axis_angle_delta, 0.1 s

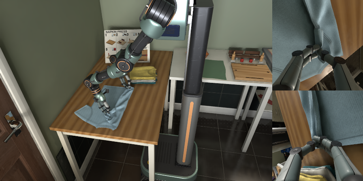R 349 -132 813, -49 41 -77, 73 -29 -62, 0, tips 0 -4 144, 12 -4 143, -12 8 146. L 420 164 816, -36 13 -92, -80 47 37, 0, tips 0 6 145, 12 -3 147, -12 -5 145. Base. Camera -28 1102 1740, 20 -77 -60, -98 -21 -5

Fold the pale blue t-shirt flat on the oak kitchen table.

right position: 0.2 -0.1 0.1; gripper: 1.7; thumb: 0.0 -1.6 0.1; index: 0.0 2.1 0.3; middle: 0.0 1.1 0.0
left position: 0.3 -0.1 0.0; rotation: 0.78 0.40 0.49 0.1; gripper: 1.7; thumb: 0.0 1.4 0.0; index: 0.0 -1.6 -0.1; middle: 0.0 -1.4 0.1
base: 0.0 0.0 0.0
